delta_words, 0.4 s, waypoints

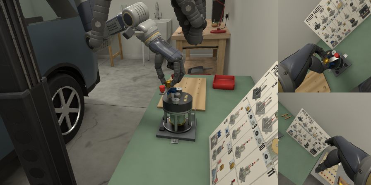R 1 40 257, 0 100 0, 100 0 -8, 96, tips 15 -12 123, 21 106 124, 4 106 125, -13 107 122, -28 104 102. L 77 253 626, -1 100 0, -89 0 46, 17, tips 14 -29 124, 24 -61 125, 7 -62 125, -10 -41 57, -22 -41 51. Base. Camera 1288, -3 42 91, 100 8 0

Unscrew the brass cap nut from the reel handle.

R right 0 L down 1 ccw 47 close 15t503487497i499506498m500507497r500500500l500500500 B500500500
